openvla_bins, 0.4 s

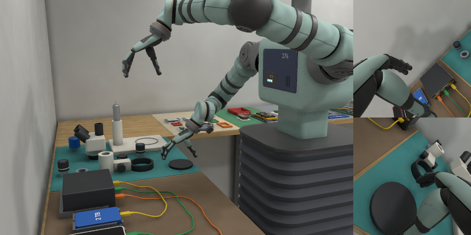R 12 155 1255, -1 98 22, -98 4 -21, 81, tips 12 -23 96, 18 101 97, 3 102 98. L -101 -133 973, 1 97 23, 95 -8 29, 81, tips 13 10 103, 18 -89 104, 3 -90 105. Base. Camera 464, -1 -97 -23

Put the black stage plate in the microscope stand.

131 126 123 129 128 129 255 128 128 128 128 128 128 128 128 128 128 128 128 128 128 128 255 128 128 128 128 128 128 128 128 128 128 128 128
